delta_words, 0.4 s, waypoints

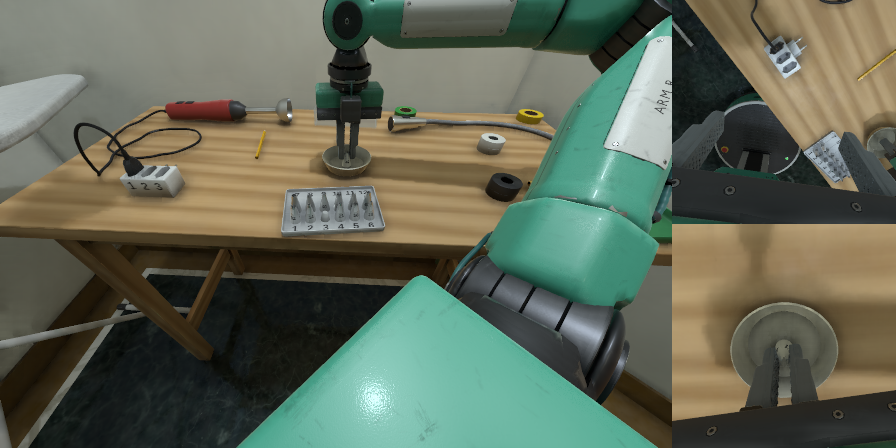R 22 248 456, 0 100 1, 100 0 7, 11. L -296 -14 351, 0 100 0, 75 0 67, 110. Camera 283, 0 71 71, 100 0 0

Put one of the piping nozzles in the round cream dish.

R up 5 open 11 L right 2 down 2 tipaway 0
